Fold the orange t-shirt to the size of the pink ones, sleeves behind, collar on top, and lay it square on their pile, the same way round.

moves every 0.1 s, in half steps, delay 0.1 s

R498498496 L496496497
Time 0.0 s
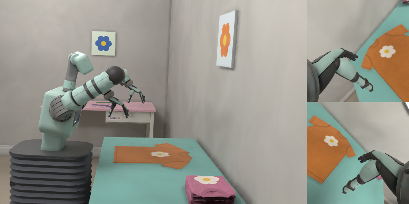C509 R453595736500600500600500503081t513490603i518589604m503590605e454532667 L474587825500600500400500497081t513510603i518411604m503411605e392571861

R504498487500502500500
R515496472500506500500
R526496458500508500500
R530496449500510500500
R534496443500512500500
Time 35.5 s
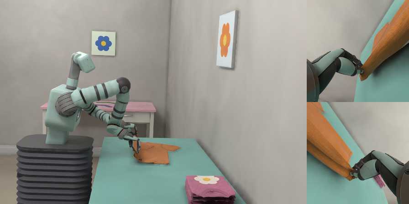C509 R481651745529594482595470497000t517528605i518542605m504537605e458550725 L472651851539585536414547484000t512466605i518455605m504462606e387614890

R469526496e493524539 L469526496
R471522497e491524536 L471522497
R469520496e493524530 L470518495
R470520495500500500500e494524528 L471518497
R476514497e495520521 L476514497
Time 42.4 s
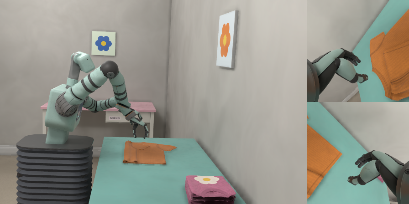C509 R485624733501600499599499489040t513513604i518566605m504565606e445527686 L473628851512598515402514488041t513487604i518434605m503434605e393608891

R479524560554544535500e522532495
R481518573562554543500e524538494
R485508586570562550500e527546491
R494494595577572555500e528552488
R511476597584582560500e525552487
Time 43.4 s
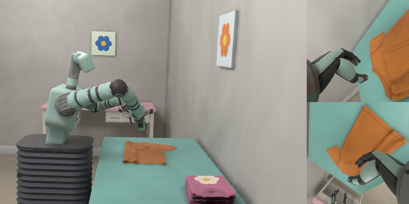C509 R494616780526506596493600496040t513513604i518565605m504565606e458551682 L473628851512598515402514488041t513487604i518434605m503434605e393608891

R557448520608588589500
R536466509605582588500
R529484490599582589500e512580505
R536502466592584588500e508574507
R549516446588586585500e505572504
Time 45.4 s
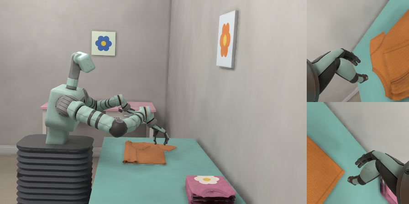C509 R515635746500600495600500503040t513513604i518565605m504565606e458601681 L473628851512598515402514488041t513487604i518434605m503434605e393608891

hold
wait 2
Rm500499500 L512496494500502500500t500496500i500504500m500504500
R500498500t501510499i500494500m500496499 L529496487498502501500t500490499i500506500m500502500
R502500499t500502500i500498501m500497500 L539498485t500498500i500502500
R502500499t500508499i500495500m500497499 L544500485t500494499i500504499m500502500
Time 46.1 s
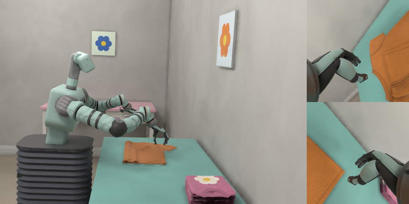C509 R515635746500600495600500503037t513514604i518564605m504564605e458601681 L476628850512598515402513489035t513484604i518437605m503436605e396609890

R502502499t499499500i500500501m499500500 L547500483499502503500t500502500i500499500
R502504499i500500499 L551500481
R499506498i500501500 L555504481498502501500
R500508500499500498500 L559508479
R503510501 L562510477498502501500
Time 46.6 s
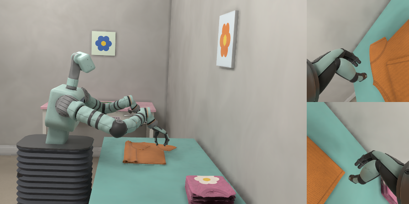C509 R516637746500600495600500503032t513517604i518562605m503562605e458602681 L491630845509599513401511490032t513483604i518438605m503438605e410612884

R504514500 L566512475
R504518498 L567516477498502501500
R504520498 L567520477498504501500
R503520501 L565522478497504499500
R504522503 L564526481497502499500
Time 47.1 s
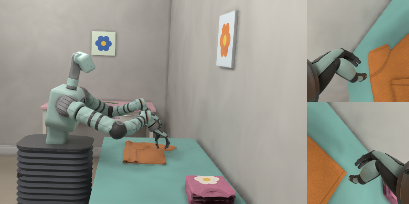C509 R518642747500600494600500503033t512517604i518562605m503562605e457604683 L510635839507599512401508492033t513483604i518438605m503438605e424615873

R504526503 L562530482498502501500
R505528502 L559532484496504502500
R504530500 L553536484496504502500
R504530503501500497500 L546542488496502502500
R504530503 L537544490496502502500
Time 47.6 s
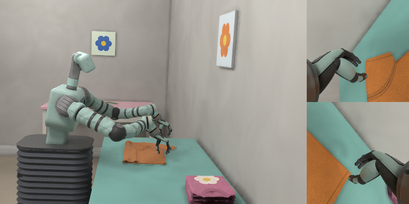C509 R520651747500600494600500503033t512517604i518562605m503562605e457608685 L527645834505600509400505495033t513483604i518438605m503438605e435615861

R503530501 L530546494496502502500
R502528499 L522544495498502501500
R503524501 L518542495498502501500
R501520502 L513536495498502501500
R500518500 L510530497498502501500
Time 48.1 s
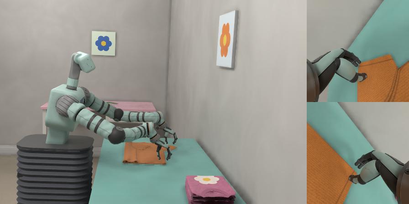C509 R521659748501600495600499503033t512517604i518562605m503562605e455612687 L536658832502600506400502497033t513483604i518438605m503438605e440615851

L504516498
L500500500
R497496499
hold
hold
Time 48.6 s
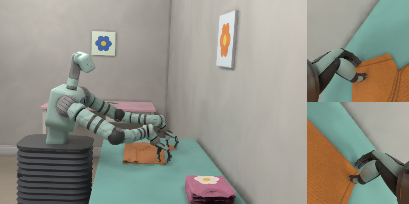C509 R522662748502600495600499503033t512517604i518562605m503562605e455613687 L538662832501600505400501498033t513483604i518438605m503438605e442615848

hold
hold
R498496501
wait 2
R497496499
hold
R497498499 L497498499
R497502499 L497500499
R497504499 L497502499
R497504499 L497502499
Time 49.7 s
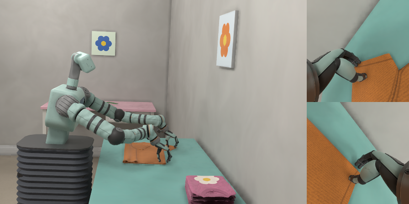C509 R522663748502600495600499503033t512517604i518562605m503562605e455613688 L538663832501600505400502497033t513483604i518438605m503438605e442615848

R497504499 L496502500
R499504498 L496502500
R499504498
L497502499i500501500
R499504498t500499501 L499504498
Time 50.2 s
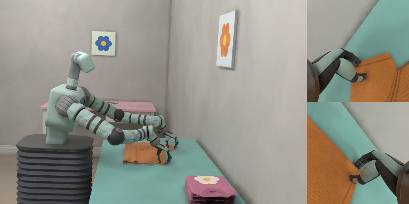C509 R522664748502600495600499503033t512517604i518562605m503562605e455613688 L537664832502600505400502497033t513483604i518437605m503438605e442615848

Lt500501501
L497504499
R499506498
Rt501498500
R499504498
Lt501502500
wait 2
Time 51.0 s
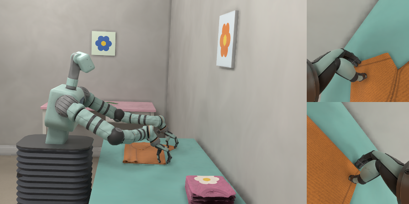C509 R522664748501600495600499503033t513517604i518562605m503562605e455613688 L537664832502600505400502497032t512483604i517438605m503438605e442615848

hold
Rt500504500i500495500m501495500 Lt501496500i500505500m500504500
hold
Ri500494500m500495500 Lt500495500m500504500
Rt500504500i500494500m500495500 Li500505500m500504500
Rt500504500i500494500m500495500 L500502500t500496500m500504500
Rt500504500i500494500m500495500 Lt500496500i500505500m500504500
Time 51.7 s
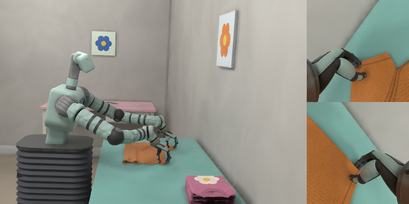C509 R521664748501600495600499503025t512518604i518556606m503557605e455614688 L537664832502600505400502497025t512480604i517442605m503443605e442615848

Rt500505500i500494500m500495500 L497504499t500495500i500505500m500504500
Rt501505500i500494500m500495500 Lt500495500i500505500m500504500
R499502498t501506500i500494500m500495500 Lt501495500i500505500m500504500
Rt501506500i500493500m500495500 Lt501495500i500505500m500504500
R499504498t501507500i500493499m500495500 Lt501494500i500505500m500504500
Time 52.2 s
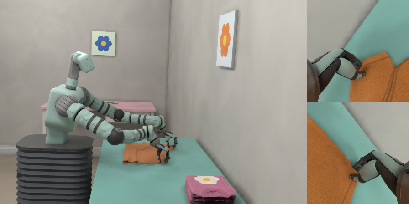C509 R521664748501600495600499503014t512521605i518547606m504549605e455613688 L537664832502600505400502497014t512476605i517449605m503449605e442615848

Rt500507500i500493498m500495500 L498504501t501494500i500506500m500504500
Rt500503500m500495500 Lt500494500i500506500m500505501
Rm500495500 Lt500493499i500506499m500505500
Rt501503499 Lt500493499i500507498m500505500
Rt502518494i499494497m500496497 Lt500493499i500506498m500506499
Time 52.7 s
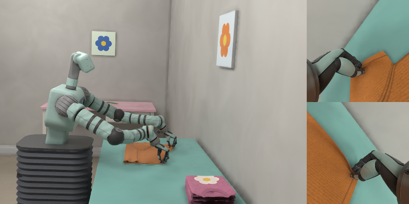C509 R521664748501600495600499503003t512525605i518539604m504542606e455614688 L537664832502600505400502497002t512470605i517456606m503455606e442615848

Rt504531487i498485492m501493494 Lt500498499i500502499m500506499
Rt506538480i497479488m501490493 Lt501489496i499506497m501503498
Lt503475489i498516493m501507495
Ri497478487 L497502499t505464480i497524487m501511493
Rt506537479i497477486m501489493 Lt506462478i497526486m501512493
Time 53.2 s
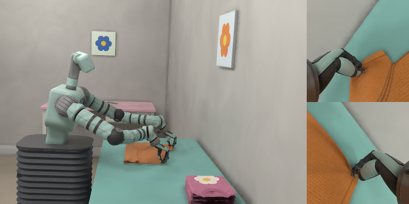C509 R521664748501600495600499503000t512529604i517539605m504540604e455614688 L537664832502600505400502497000t512469605i518457606m503459605e442615848

Rm501488493 L498504501
R499504498t506537479
Lt506461477i496525485
Rt507538479
hold
Rm501488493 Li496526485
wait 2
Ri496476485
L497498499
R499498498m501487492 L497488499
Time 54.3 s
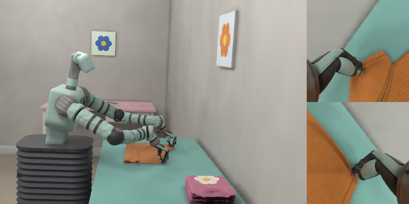C509 R521664748502600495600499503000t511530605i518539605m504540605e455614688 L537664832502600505400502497000t513468605i518457606m504461604e442615848

R499494498 L497478499
R497490499499500498500 L495468498
R495484498 L491464500501500497500
R492482497501500497500 L487462500
R491482500 L481462498
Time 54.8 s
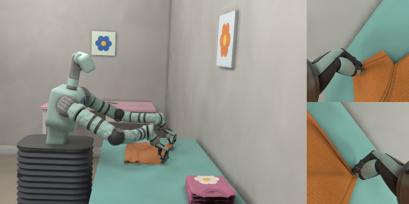C509 R521662748502600494600498503000t510532604i517536603m504540605e455613687 L537658832502600505400502497000t513468605i518457606m504461604e441615850

R491484500501500497500 L477462498499500498500
R490484498499500494500 L475462499500500496500
R487486497499500494500 L470464499501500493500
R486486498501500493500 L463466498500500491500
R484486499500500491500 L459466498500500491500
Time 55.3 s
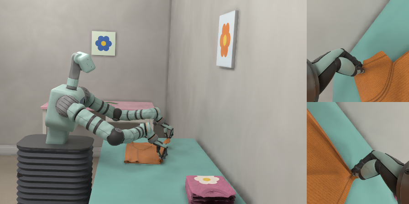C509 R519659748506600495600494503000t510532604i517536603m504540605e454613685 L531648832506600506400506497000t513468605i518457606m504461604e437616857

R482486500500500491500 L456468498501500493500
R483488497500500491500 L452472498501500493500
R481490498500500491500 L448478499500500491500
R479492499500500491500 L445484499500500491500
R479494499501500488500 L445488497499500489500
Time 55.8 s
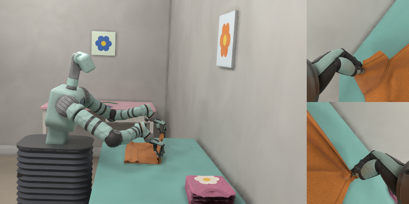C509 R515655748515599495599485503000t510532604i517535603m504540605e452615682 L519641832515599506401515497000t513467605i518457606m504461604e427619866

R479496499501500488500 L445494497499500489500
R479498497501500488500 L443500498501500488500e455512525
R479498497500500487500t507536479 L443504498501500488500e452514524
R479500497501500488500 L445508497500500491500
R481502498499500489500i497481487 L447514498500500491500
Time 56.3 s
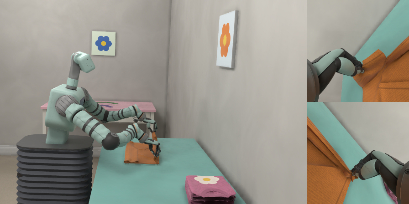C509 R510655748526596495596474503000t511532604i517535603m504540605e449618679 L504640831526596506404527497000t513467605i518457606m504461604e414624874

R481504498499500489500e493506495 L450518499501500488500
R481506498502500490500 L452522498501500488500
R484506499502500490500 L454524499500500491500
R482508500499500489500 L458524497500500491500
R484508499500500491500 L462526497500500491500
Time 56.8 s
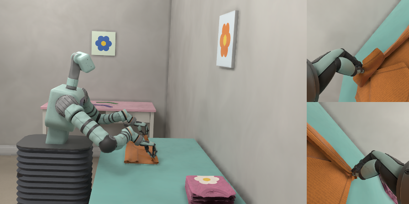C509 R506657748536593496593464503000t510532604i517535603m504540605e446621677 L490646831536593506407536497000t513467605i518457606m504461604e399629877

R486506498501500493500 L465526498501500493500
R487508497501500493500 L470526498502500495500
R488508499 L472526498500500496500
R490508498500500496500 L475526499500500496500
R490508498500500496500 L479524499
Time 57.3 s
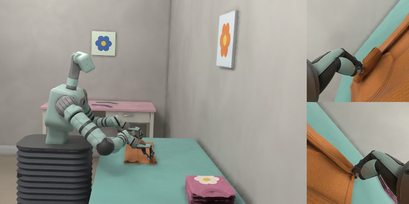C509 R503659748542591496591458503000t510532604i517534603m504540605e443625676 L482653831542591506409542497000t513467605i518457606m504461604e387633876

R492506497500500496500 L481522498501500497500
R493506499i497482488 L483520497500500496500
R495504498 L486512498e487500502
L493504499
R497498499
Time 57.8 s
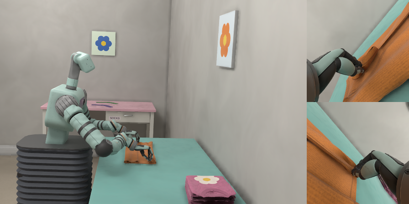C509 R501662748545589496589455503000t510533604i517533602m504540605e442626676 L477660830545589506411545497000t513467605i518457606m504461604e380635876

hold
hold
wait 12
R497496499t508535480i497484489m501487493 L497494499t505463478i496526485
R495494498t506525487i499494495m500495496 Lt503474487i498516492m500503497
R495494498t504503498i501514504m500510500 L496494500t501497497i499498498m500489500
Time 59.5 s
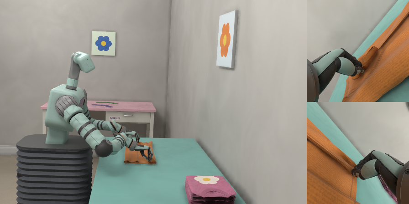C509 R501662748545589496589455503000t510533604i517533602m504540605e441627676 L477660830545589506411545497000t513467605i518457606m504461604e380635876

R495494498t503486501i501527504m500517501 L496494500t500514500i500484500m500482501
R493494499t503480502i501524503m501520501 L497494499t500518500i500481500m500479501
R493496499t502482501i500520500m501514500 L497494499t500518501i500483500m500485501
R493496499t500492500i500508500m500507500 L496492500t500508500i500493499m500493500
R495494498m500501500 Lt500502500i500499499
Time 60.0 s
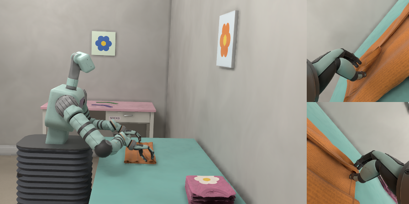C509 R499661747545589496589455503029t513518605i518559605m503560606e441627676 L477659831545589506411545497029t513481605i518439606m503440605e380634876

R495494498 L496494497i500501500
R493494499t500501500 L496492497
R493494499
R493494499 L495494498
R488494499501500502500e503496496 L486494498500500504500
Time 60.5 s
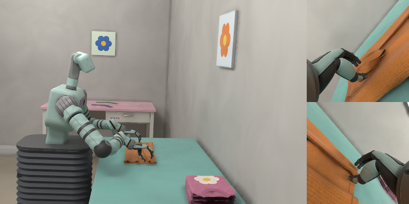C509 R498660747545589496589455503032t513517605i518562606m503561605e440627675 L476658831545589506411545497033t513483605i518438605m504438605e379634876

R479494499500500504500 L477494498500500509500
R474494497500500509500 L472490498500500513500
R471492497500500513500 L470486499500500518500
R473482496499498516500 L476478501499500521500
R478472496499496521500 L485466505500500522500
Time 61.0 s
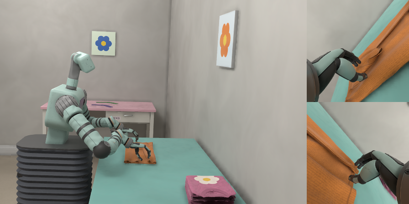C509 R493659747539592496592461503032t513517605i518562606m503561605e439628674 L470656830536593506407536497033t513483605i518438605m504438605e379632878

R483460493500496522500e511484495 L490458507500500522500e540474518
R487452488497494521500e514478493 L493452508500500522500
R490448485497490520500e515472486 L498450510500504518500
R494448483498486514500 L500448509500508513500
R494448479497484513500 L502448508501510511500
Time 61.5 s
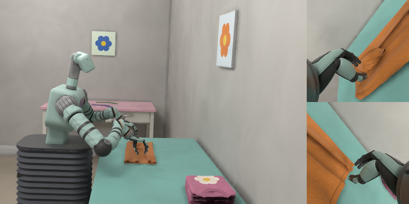C509 R488649745520598496598480509032t513517605i518562606m503561605e441624672 L467646833517598506401517499033t513483605i518438605m504438605e388625883

R494450474496482511500 L506452508501510511500
R497454472498484510500 L510456506500510509500
R499456471498486510500 L513458507500508509500
R496458471498486510500 L514462506500508509500
R497462472498486510500 L516464505501508506500
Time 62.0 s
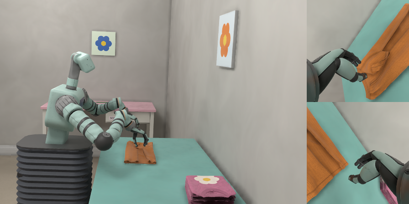C509 R487636738511599496596491525032t513517605i518562606m503561605e443613663 L469633835507600505401507508033t513483605i518438605m504438605e396613888

R499468471497488508500 L515468503501506506500
R500472473498490505500 L515474503501504506500
R500476478498492505500 L513478503500504504500
R499480480498494505500 L512480501499504503500
R498486487499496503500 L507488501
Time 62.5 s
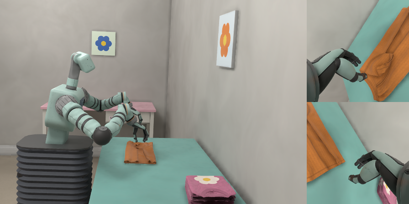C509 R486628731504600495593498535032t513517605i518562606m503561605e442605656 L474626836502600506401501513033t513483605i518438605m504438605e403606889

L500494500500502500500
hold
hold
hold
hold
L504510491500496504500t500506500i500494500m500495500
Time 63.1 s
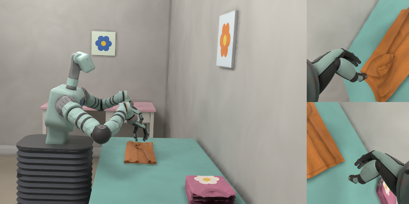C509 R486627729503600495593499537032t513517605i518562606m503561605e441603654 L475625837501600505401500515033t513483605i518438605m504438605e404605889

L509526482501494511500t500511500i500489500m500489500
L511536477503492514500
L511542474502490517500e542522472
L511550474503490519500
L510556475504488521500
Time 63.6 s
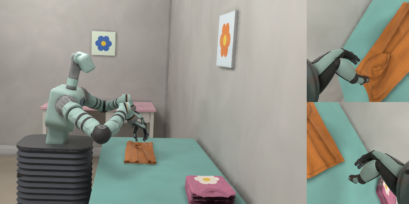C509 R486627729503600495593499537032t513517605i518562606m503561605e441603654 L477633832490599506401489509053t512493605i518428605m503428605e411608885

L506560481502488521500
L504560487502488521500
L500556491501490515500
L495552496501496506500
L495544498501498502500e488534486
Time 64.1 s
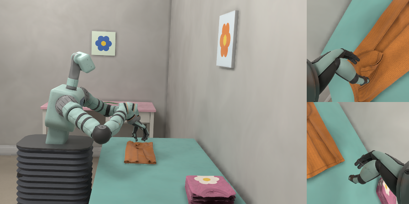C509 R486627729503600495593499537032t513517605i518562606m503561605e441603654 L479650827470595506405470498054t513494605i518427605m503427605e419614878

L492534497
L484518499
L478504500
L475498499
L475496499
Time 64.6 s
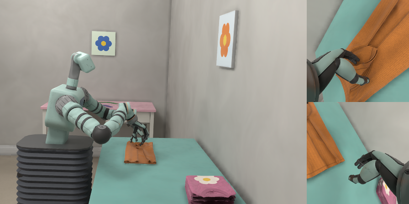C509 R486627729503600495593499537032t513517605i518562606m503561605e441603654 L475658827469595506405469497054t513494605i518427605m503427605e415619877

L475498499
L477498498
L477496498
L475496499
L475496499
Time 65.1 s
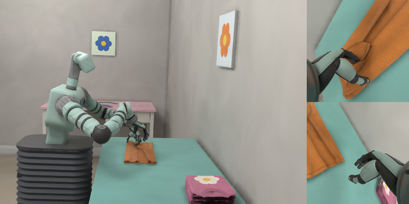C509 R486627729503600495593499537032t513517605i518562606m503561605e441603654 L469658827469595506405469497054t513494605i518427605m503427605e411618879

L475494499
L475492499
L477490498
L479488499
L481484498
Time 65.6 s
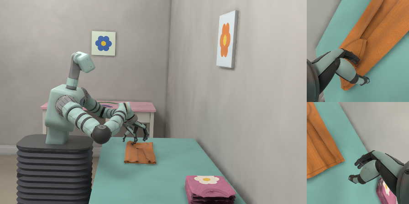C509 R486627729503600495593499537032t513517605i518562606m503561605e441603654 L463657827469595506405469497054t513494605i518427605m503427605e408617882

L484480499
L487478500500502500500
L495476503499506498500
L504474507500512496500e494494505
L509470509499516494500e494496505
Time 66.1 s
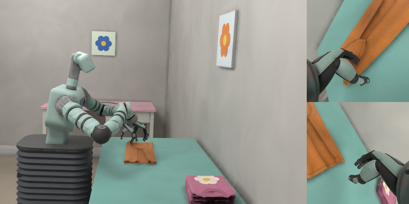C509 R486627729503600495593499537032t513517605i518562606m503561605e441603654 L459652827470595507405470499054t513494605i518427605m503427605e407613884

L511466508498520492500
L514462506500522491500
L520460503500524491500
L524460499500526491500
L527460495500528491500
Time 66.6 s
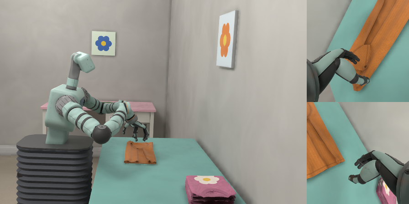C509 R486627729503600495593499537032t513517605i518562606m503561605e441603654 L464644829479597511404477518054t513494605i518427605m503427605e406610886

L530460489500528491500
L537460484500528491500
L539462476500530491500e539508476
L543464469501530493500e544510471
L543466465499526494500
